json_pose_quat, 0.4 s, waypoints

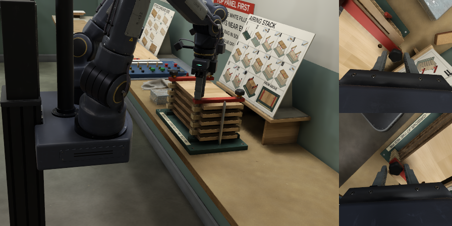R 387 -125 192, 0 0 -100, 58 81 0, 42. L 537 123 194, 0 0 -100, 73 68 0, 42. Base. Camera -149 -1287 606, 33 87 -36, 94 -32 8
{"right": {"position": [0.387, -0.125, 0.192], "rotation": [0.001, -0.305, -0.952, 0.001], "gripper": 0.042}, "left": {"position": [0.537, 0.123, 0.194], "rotation": [0.001, 0.401, 0.916, -0.001], "gripper": 0.042}, "base": [0.000, 0.000, 0.000]}

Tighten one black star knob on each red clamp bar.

{"right": {"position": [0.386, -0.125, 0.194], "rotation": [0.001, 0.089, -0.996, -0.001]}, "left": {"position": [0.537, 0.123, 0.195], "rotation": [0.000, 0.184, 0.983, -0.001]}}
